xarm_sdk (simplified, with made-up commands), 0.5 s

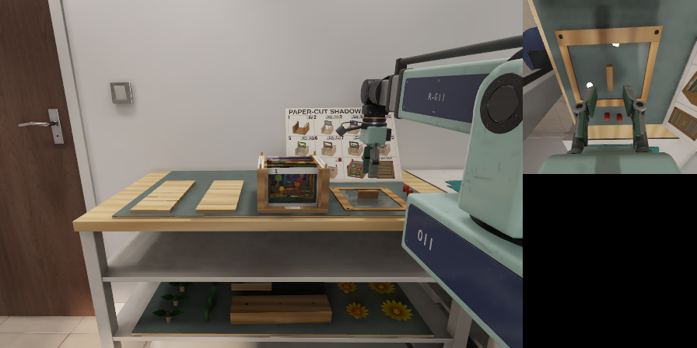R 39 -547 898, 0 1 -100, -3 -100 -1, 43. Base. Camera 371 268 1108, -1 -97 -25, -100 1 -1
arm.set_servo_cartesian([38.6, -547.1, 898.4, -179.7, -0.2, -1.8])
arm.set_gripper_position(380)
base.move(0.0, 0.0, 0.0)

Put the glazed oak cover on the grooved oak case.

arm.set_servo_cartesian([37.9, -547.0, 867.7, -179.8, 0.0, -1.8])
base.move(-0.2, 0.0, 0.0)
